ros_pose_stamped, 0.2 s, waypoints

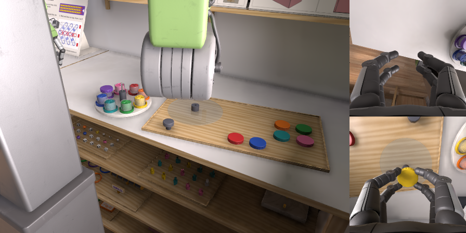R 481 -25 911, 0 -1 -100, -4 100 -1, 27, tips 20 -20 146, 18 22 145, -18 21 145, -18 -21 145. L 328 496 935, -1 0 -100, 23 -97 0, 40, tips 18 28 147, 18 -28 147, -18 -28 146, -18 28 147. Base. Camera -256 -385 1277, 74 43 -52, 51 -86 1
right_pose: {position: {x: 0.4810, y: -0.0250, z: 0.9105}, orientation: {x: -0.020, y: 1.000, z: -0.003, w: 0.001}}
right_gripper: {position: 0.0265}
right_thumb: {thumb_x: 0.0196, thumb_y: -0.0203, thumb_z: 0.1457}
right_index: {index_x: 0.0184, index_y: 0.0222, index_z: 0.1454}
right_middle: {middle_x: -0.0184, middle_y: 0.0208, middle_z: 0.1453}
right_ring: {ring_x: -0.0184, ring_y: -0.0206, ring_z: 0.1455}
left_pose: {position: {x: 0.3280, y: 0.4958, z: 0.9347}, orientation: {x: -0.993, y: -0.117, z: 0.002, w: 0.001}}
left_gripper: {position: 0.0401}
left_thumb: {thumb_x: 0.0182, thumb_y: 0.0284, thumb_z: 0.1466}
left_index: {index_x: 0.0184, index_y: -0.0278, index_z: 0.1468}
left_middle: {middle_x: -0.0184, middle_y: -0.0276, middle_z: 0.1461}
left_ring: {ring_x: -0.0184, ring_y: 0.0282, ring_z: 0.1470}
base: {forward: 0.0000, left: 0.0000, turn_left: 0.000}

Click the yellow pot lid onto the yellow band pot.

right_pose: {position: {x: 0.4613, y: 0.0257, z: 0.9109}, orientation: {x: -0.016, y: 1.000, z: 0.002, w: 0.000}}
right_gripper: {position: 0.0111}
right_thumb: {thumb_x: 0.0185, thumb_y: -0.0013, thumb_z: 0.1377}
right_index: {index_x: 0.0194, index_y: -0.0058, index_z: 0.1333}
right_middle: {middle_x: -0.0174, middle_y: -0.0063, middle_z: 0.1333}
right_ring: {ring_x: -0.0174, ring_y: 0.0054, ring_z: 0.1335}
left_pose: {position: {x: 0.3280, y: 0.4947, z: 0.9353}, orientation: {x: -0.994, y: -0.111, z: 0.003, w: -0.001}}
left_gripper: {position: 0.0409}
left_thumb: {thumb_x: 0.0181, thumb_y: 0.0285, thumb_z: 0.1469}
left_index: {index_x: 0.0184, index_y: -0.0274, index_z: 0.1465}
left_middle: {middle_x: -0.0184, middle_y: -0.0278, middle_z: 0.1462}
left_ring: {ring_x: -0.0184, ring_y: 0.0289, ring_z: 0.1472}
base: {forward: -0.0003, left: 0.0000, turn_left: 0.000}
